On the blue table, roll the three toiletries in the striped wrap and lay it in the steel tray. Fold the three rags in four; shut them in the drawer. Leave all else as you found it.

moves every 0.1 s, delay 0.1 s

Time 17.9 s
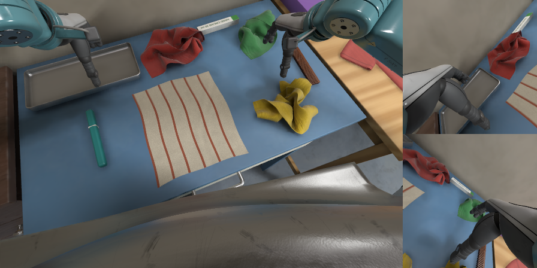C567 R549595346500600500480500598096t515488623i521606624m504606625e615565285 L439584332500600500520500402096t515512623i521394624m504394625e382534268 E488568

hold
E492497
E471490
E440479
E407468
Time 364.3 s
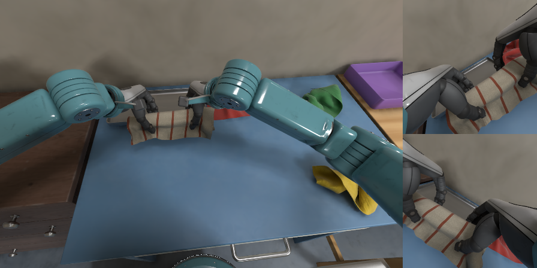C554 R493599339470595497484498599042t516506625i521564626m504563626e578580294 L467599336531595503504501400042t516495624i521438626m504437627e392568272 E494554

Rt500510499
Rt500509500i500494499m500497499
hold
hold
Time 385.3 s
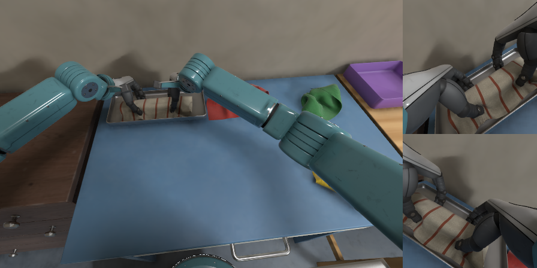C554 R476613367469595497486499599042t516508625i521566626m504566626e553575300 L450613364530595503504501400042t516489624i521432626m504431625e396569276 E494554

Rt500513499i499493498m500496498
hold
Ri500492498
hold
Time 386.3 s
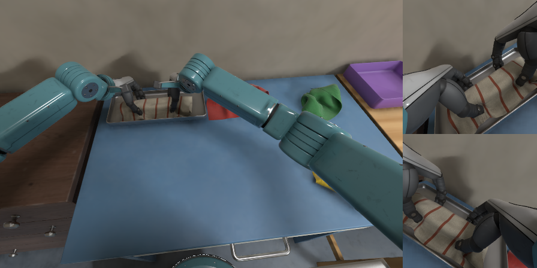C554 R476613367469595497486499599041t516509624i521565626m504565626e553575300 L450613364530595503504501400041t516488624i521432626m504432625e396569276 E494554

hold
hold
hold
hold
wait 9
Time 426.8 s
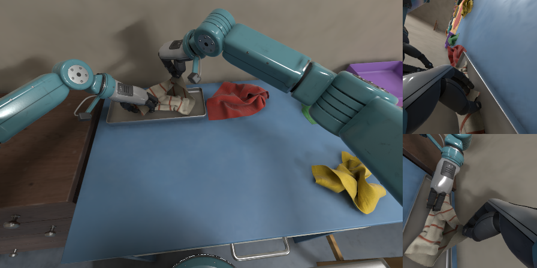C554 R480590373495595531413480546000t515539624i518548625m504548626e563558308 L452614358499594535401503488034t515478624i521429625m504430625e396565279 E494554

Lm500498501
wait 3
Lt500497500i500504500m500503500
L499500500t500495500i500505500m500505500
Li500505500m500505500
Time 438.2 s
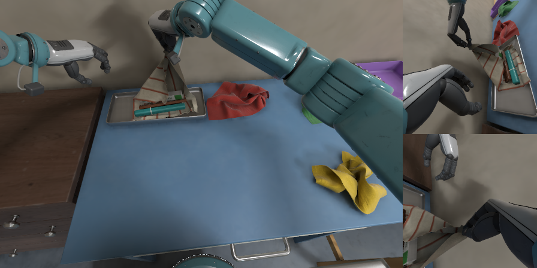C554 R476572379495590544425467558000t515539624i518548625m504548626e558553309 L427582362498593536429524434040t515481624i521425625m504426625e379553266 E494554

R496488500503502502500
R496488500503502502500
R496488501503503501500
R496489500503503501500
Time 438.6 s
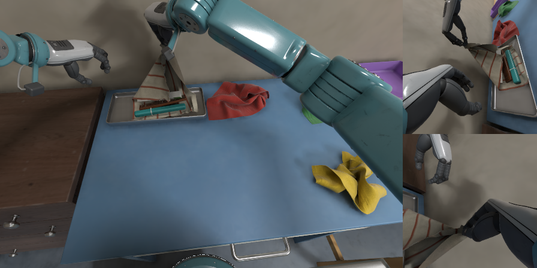C554 R475567379494588548428463559000t515539624i518548625m504548626e557553309 L427582362498593536429524434040t515481624i521425625m504426625e380553266 E494554

R497488500503502502500
R497488500503502502500
R497488500503502501500e498494501
R496488500503502501500e498494500
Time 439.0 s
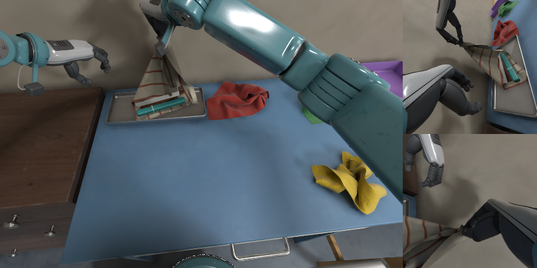C554 R473562379494585552431459560000t515539624i518548625m504548626e556551309 L427582362498593536429524434040t515481624i521425625m504426625e379553266 E494554

R497488500503502502500e498495500
R497488499504502502500
R497488499504502501500
R497489500503501501500
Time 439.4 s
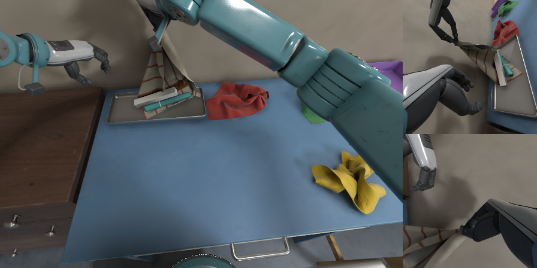C554 R472557380494582556434454560000t515539624i518548625m504548626e555550310 L427582362498593536429524434040t515481624i521425625m504426625e380553266 E494554

R497490500502501501500
R498493500502501501500
hold
hold
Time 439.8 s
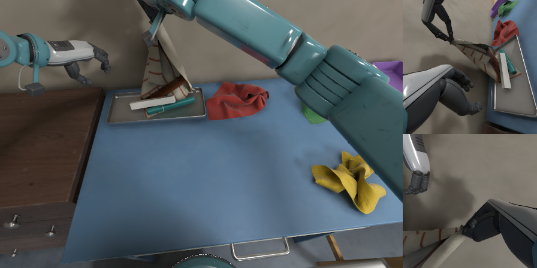C554 R471553380494580559436451559000t515539624i518548625m504548626e553549310 L427582362498593536429524434040t515481624i521425625m504426625e380553266 E494554

hold
hold
hold
R500500499
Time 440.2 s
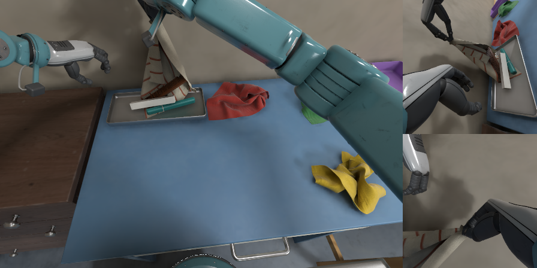C554 R471553380493580560436451559000t515539624i518548625m504548626e553549310 L427582362498593536429524434040t515481624i521425625m504426625e380553266 E494554

hold
hold
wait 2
R501502499
R502504498499500499500
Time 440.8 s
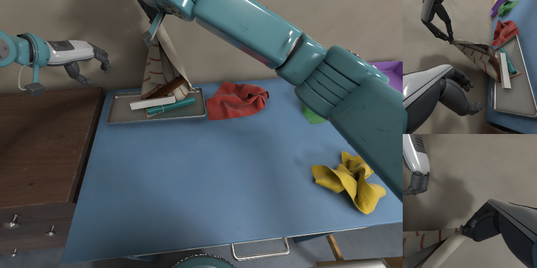C554 R471553379493580560436451559000t515539624i518548625m504548626e553549310 L427582362498593536429524434040t515481624i521425625m504426625e380553266 E494554

R504507497498499499500
R506508496498499499500
R507509495498499499500
R507509495498499499500
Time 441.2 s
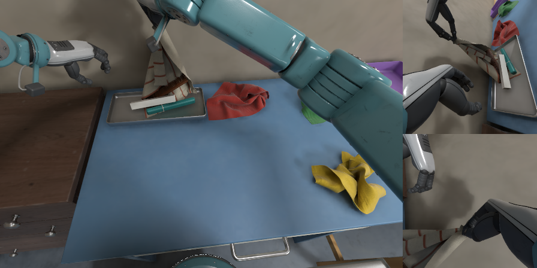C554 R473556378494581558435453559000t515539624i518548625m504548626e555550310 L427582362498593536429524434040t515481624i521425625m504426625e380553266 E494554

R507509495498499499500
R508508496498499499500
R509507496498499499500
R510506496498499499500
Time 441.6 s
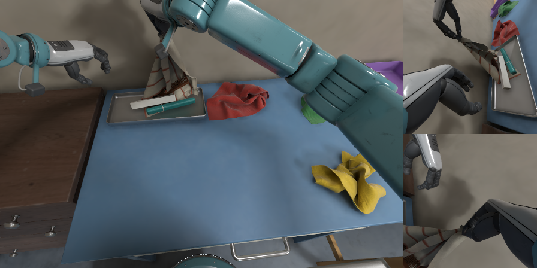C554 R476559376494583555433456559000t515539624i518548625m504548626e559552309 L427582362498593536429524434040t515481624i521425625m504426625e380553266 E494554

R512505496498499499500
R512504496
R512504497498499500500
R511504497498499499500
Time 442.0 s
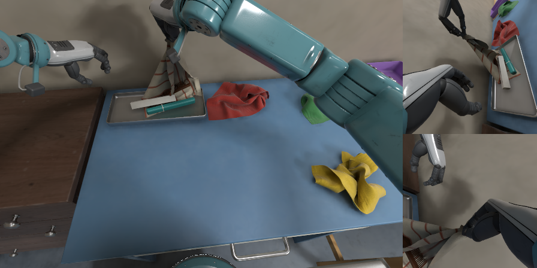C554 R481562374494584553432458560000t515539624i518548625m504548626e564554309 L427582362498593536429524434040t515481624i521425625m504426625e380553266 E494554

R511504497
R511504497499499499500
R509503497
R506502498499500500500
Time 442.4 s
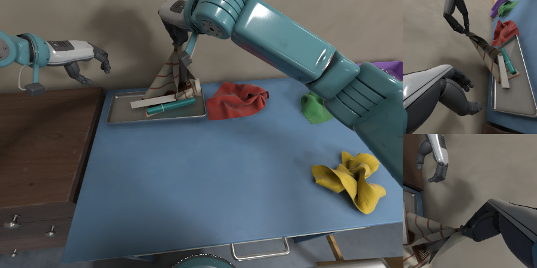C554 R485563373494586551430460559000t515539624i518548625m504548626e569555308 L427582362498593536429524434040t515481624i521425625m504426625e380553266 E494554

R503501499499500500500
hold
hold
hold
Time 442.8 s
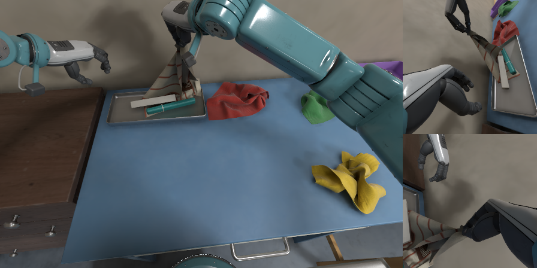C554 R486564372494586551430460560000t515539624i518548625m504548626e570555308 L427582362498593536429524434040t515481624i521425625m504426625e380553266 E494554

R500500500
hold
hold
hold
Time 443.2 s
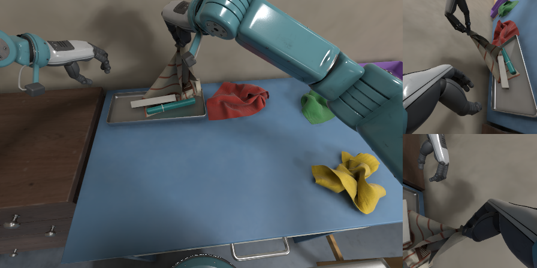C554 R486564372494586551430460560000t515539624i518548625m504548626e570555308 L427582362498593536429524434040t515481624i521425625m504426625e380553266 E494554

R500499497
R500499494499500500500
R500498491498500500500
R500498488
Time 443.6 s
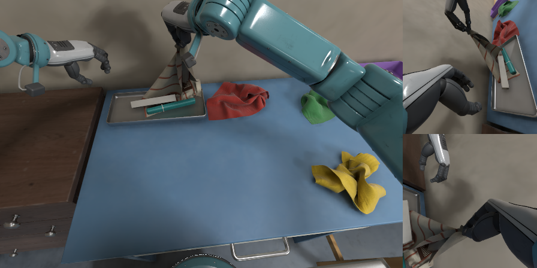C554 R486564370494586550430461560000t515539624i518548625m504548626e571555308 L427582362498593536429524434040t515481624i521425625m504426625e380553266 E494554

R500497486498500499500e503496501
R500498486498500499500e503495501
R499497487497500500500
R500498487497500500500
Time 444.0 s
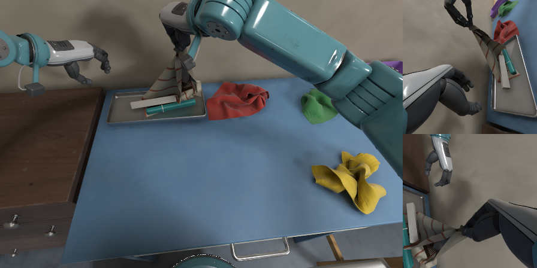C554 R486563365495588548430463561000t515539624i518548625m504548626e572554308 L427582362498593536429524434040t515481624i521425625m504426625e380553266 E494554

R499497487
R500498487498500499500
R499497487
R499497487498500500500
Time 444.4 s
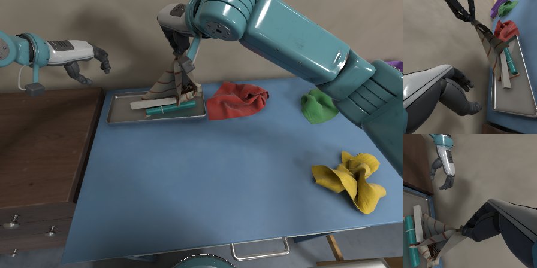C554 R486562359495589545430465562000t515539624i518548625m504548626e572554308 L427582362498593536429524434040t515481624i521425625m504426625e380553266 E494554

R499497486497500500500
R500497486
R499497487498500500500
R499498487498500500500
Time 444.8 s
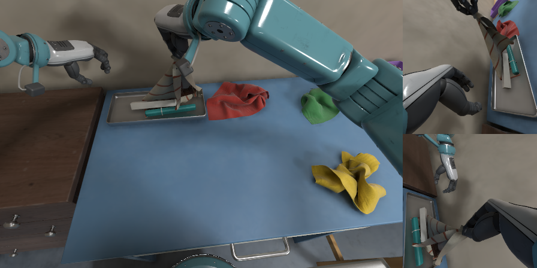C554 R486560353495591542430467563000t515539624i518548625m504548626e572553308 L427582362498593536429524434040t515481624i521425625m504426625e380553266 E494554

R499498487498500499500
R500497487498500499500
R500497489498500500500
R499498493
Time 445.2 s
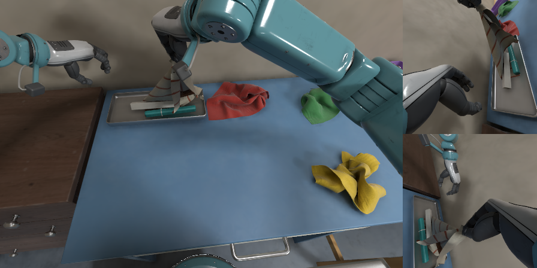C554 R486559347496592539430469564000t515539624i518548625m504548626e571553308 L427582362498593536429524434040t515481624i521425625m504426625e380553266 E494554

R499499496499500500500
hold
R500500500
hold
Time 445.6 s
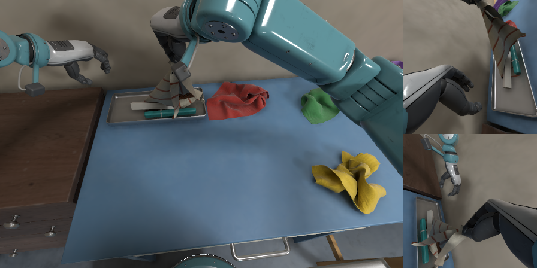C554 R485559346496592538430470564000t515539624i518548625m504548626e571553308 L427582362498593536429524434040t515481624i521425625m504426625e380553266 E494554

hold
hold
hold
hold
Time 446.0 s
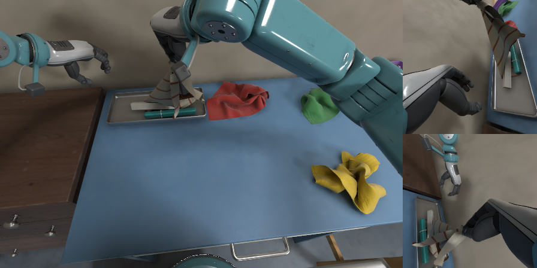C554 R485559346495592538430470564000t515539624i518548625m504548626e571553308 L427582362498593536429524434040t515481624i521425625m504426625e380553266 E494554

hold
hold
hold
hold
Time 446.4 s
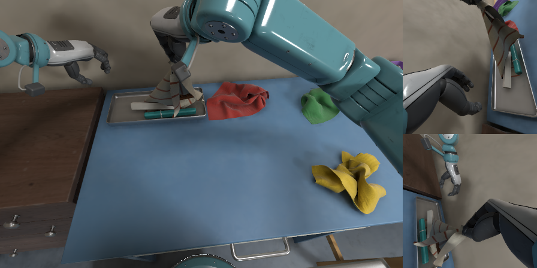C554 R485559346496592538430470564000t515539624i518548625m504548626e571553308 L427582362498593536429524434040t515481624i521425625m504426625e380553266 E494554

hold
hold
hold
hold
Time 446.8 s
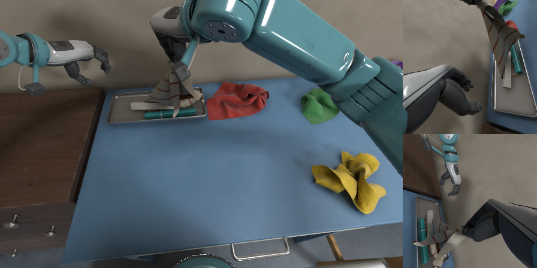C554 R485559346496592538430470564000t515539624i518548625m504548626e571553308 L427582362498593536429524434040t515481624i521425625m504426625e380553266 E494554

hold
hold
hold
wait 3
L504500495501502501500
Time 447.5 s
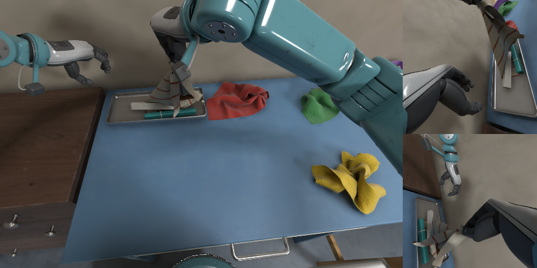C554 R485559346496592538430470564000t515539624i518548625m504548626e571553308 L427582362498593536429524434040t515481624i521425625m504426625e380553266 E494554

L508501490503505502500
L512502485506509503500
L516503482507512503500
L518503481507513504500
